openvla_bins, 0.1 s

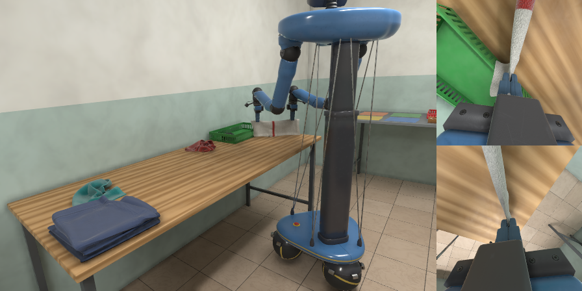R 589 -213 2094, 5 94 35, 1 -35 94, 5. L 313 -201 2100, 6 93 35, -1 35 -93, 4. Base. Camera 505, -5 -97 -26

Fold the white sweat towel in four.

125 126 135 128 118 126 18 125 130 124 128 118 125 1 128 128 128
